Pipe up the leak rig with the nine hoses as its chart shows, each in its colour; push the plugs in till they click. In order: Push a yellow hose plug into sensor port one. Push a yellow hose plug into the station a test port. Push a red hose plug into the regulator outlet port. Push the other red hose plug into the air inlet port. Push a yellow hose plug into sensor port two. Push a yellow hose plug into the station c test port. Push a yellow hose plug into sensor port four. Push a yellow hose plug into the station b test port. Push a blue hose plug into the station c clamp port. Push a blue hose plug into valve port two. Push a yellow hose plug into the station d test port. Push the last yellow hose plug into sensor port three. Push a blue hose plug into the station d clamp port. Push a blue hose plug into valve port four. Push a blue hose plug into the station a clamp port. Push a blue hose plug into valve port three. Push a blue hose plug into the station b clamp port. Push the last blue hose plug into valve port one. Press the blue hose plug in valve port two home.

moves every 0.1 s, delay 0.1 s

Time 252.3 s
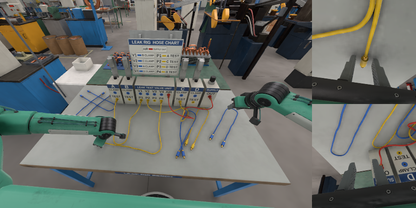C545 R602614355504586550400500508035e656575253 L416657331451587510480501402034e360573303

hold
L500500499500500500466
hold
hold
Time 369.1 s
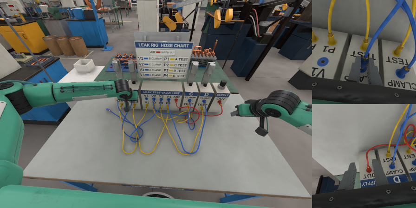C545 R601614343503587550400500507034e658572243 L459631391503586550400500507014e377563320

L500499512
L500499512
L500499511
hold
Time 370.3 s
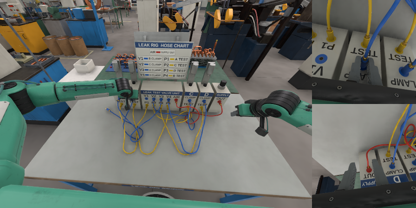C545 R601614343503587550400500507034e658572243 L460631393503586551400500507014e378563321

hold
hold
hold
L499498499
L499494496
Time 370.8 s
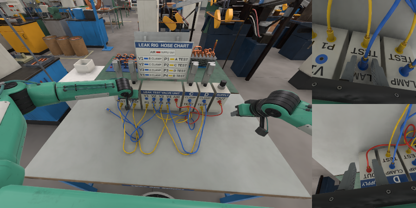C545 R601614343503587550400500507034e658572243 L460631393503586550400500507031e378563321

L497488493501499500503
L491483489501498500500e491491494
L482483486502495500500e486489490
L470488486503492500500
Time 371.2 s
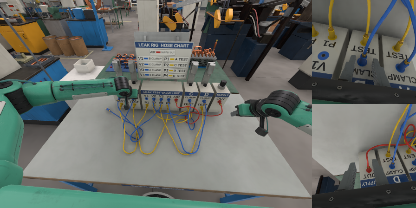C545 R601614343503587550400500507034e658572243 L457626390502586551400500505034e374560318

L459495487504489500500
L448504490505486500500
L443512493506484501500
L443519494506484501500e480509477
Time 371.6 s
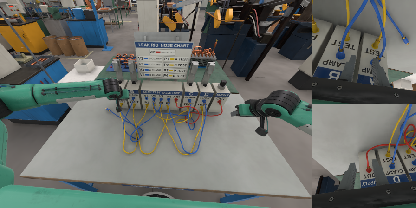C545 R601614343503587550400500507034e658572243 L440625386493582557401500488034e363562308

L448525495505485501500e482509479
L457531497504488501500e490513486
L465536500504490502500e495515492
L475534503503493501500e500513498
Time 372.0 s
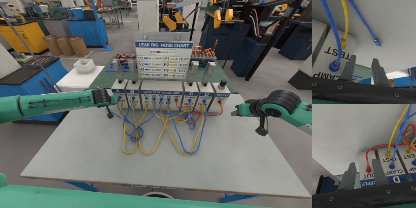C545 R601614343503587550400500507034e658572244 L418639385479577560406500467034e358567301

L483529505502496501500
L490518505
L495510504
L498503502
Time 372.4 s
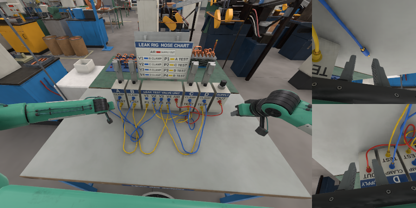C545 R601614343503587550400500507034e658572243 L413648387476576560407500463034e358570301

hold
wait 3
L501499500
hold
hold
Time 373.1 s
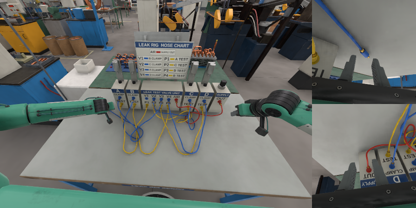C545 R601614343503587550400500507034e658572244 L413648388476576560407500464034e358570302

hold
L498503501500499500500
L496507504501498500500
L495512508501497500500
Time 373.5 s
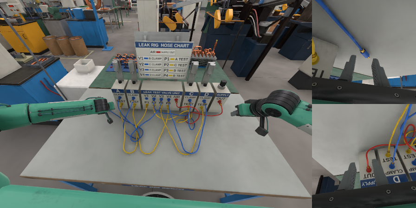C545 R601614343503587550400500507034e658572244 L412650389475576560407500462034e359571302

L494515511
L494513511501499500500
L495510508
L497506504
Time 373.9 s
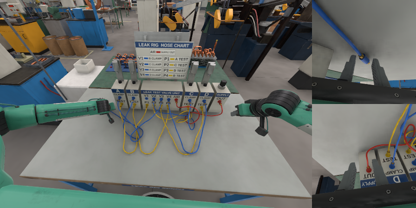C545 R601614343503587550400500507034e658572243 L410655393474575560408500460034e361574304

L498503502
L499501501
hold
hold
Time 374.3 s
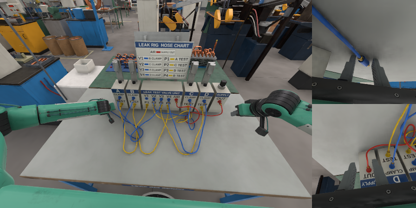C545 R601614343503587550400500507034e658572243 L410657394474575560408500460034e362575305

L500499499500500500466
hold
hold
hold
hold
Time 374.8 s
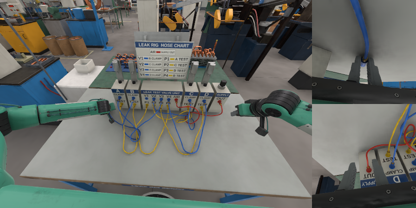C545 R601614343503587550400500507034e658572244 L410656394474575560408500460014e362575305

L499494499e501495502
L499488499
L500480499
L500476499
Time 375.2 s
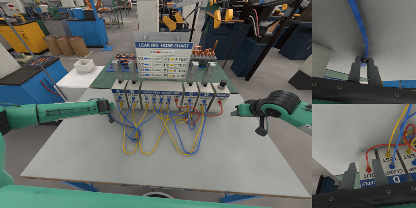C545 R601614343503587550400500507034e658572243 L410653394474575560408500460014e361572304

L499477500
L500483500
L500491499
hold
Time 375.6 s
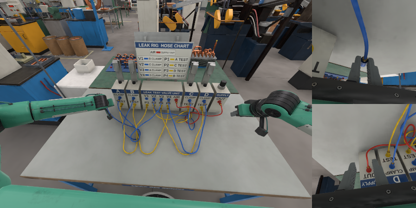C545 R601614343503587550400500507034e658572244 L410646394474575560408500460014e360570303

hold
hold
L503494498
L508487496500502500500
L515478493500503500500e500490502
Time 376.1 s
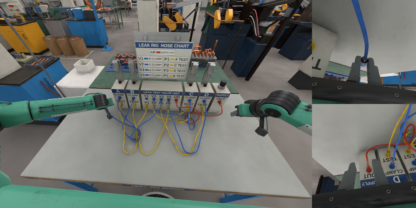C545 R601614343503587550400500507034e658572243 L411644394474575560408500461014e359569303

L522472489500504500500e502489504
L531468486499506500500e504489506
L538468485499508500500e507490509
L545474486500509500500e511491514
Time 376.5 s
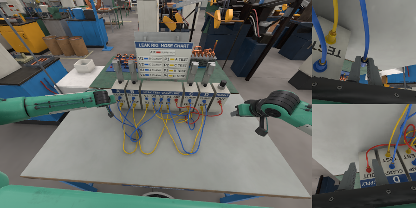C545 R601614343503587550400500507034e658572243 L421633389479576562405500467014e360565305

L551482487499509500500e517494520
L555489490499510500500e523500524
L557493492499511500500e527501526
L558497492499511499500e529502526
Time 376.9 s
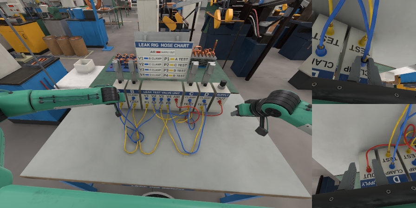C545 R601614343503587550400500507034e658572244 L446626384489576563401500483014e369563313

L558497492500511499500e532502526
L557498492500511500500e533502525
L554499493500511500500e534503523
L546502497499509500500e530505519
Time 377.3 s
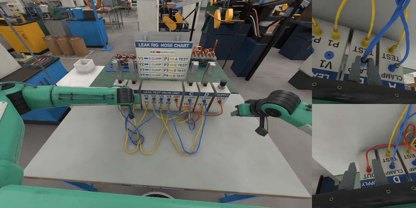C545 R601614343503587550400500507034e658572243 L469626381499577564400499498014e382564324

L536506500499507499500e527506515
L523508504500505499500
L513509506
L505508507
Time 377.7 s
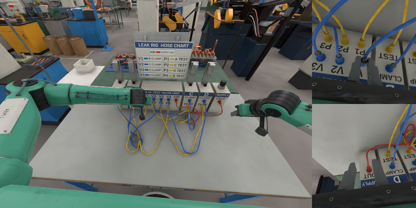C545 R601614343503587550400500507034e658572243 L480628383503577563400500506014e390566328

L501505506
L499501504
L499499502
hold
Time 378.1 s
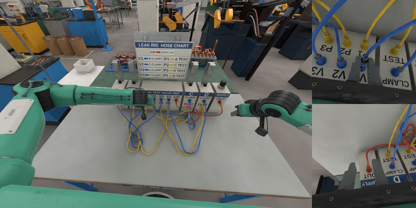C545 R601614343503587550400500507034e658572243 L481631385504577564400500506014e391567328

L499499500
hold
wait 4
L498499499
hold
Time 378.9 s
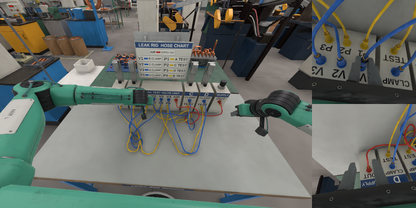C545 R601614343503587550400500507034e658572243 L481630385504577564400500506014e391567328

hold
hold
L500500502
L501500504
L501499506500501500500
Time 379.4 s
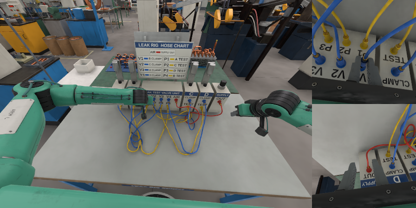C545 R601614343503587550400500507034e658572243 L482631387504577563400500506014e392567329

L500499506
L499499508
L500499510
L500499512
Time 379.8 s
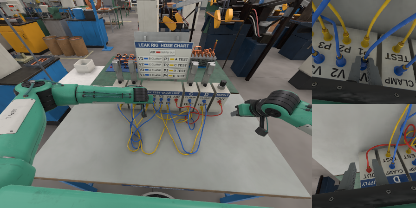C545 R601614343503587550400500507034e658572244 L482631390504577563400500507014e393567329

L500499512e506498503
L500499511e506498503
hold
L499499502
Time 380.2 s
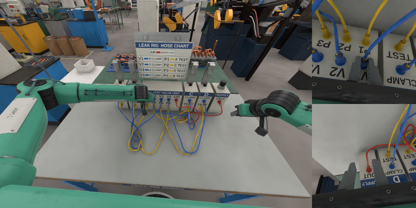C545 R601614343503587550400500507034e658573244 L482631392504578562400500507014e394566331

L499499498
L499499497
hold
hold
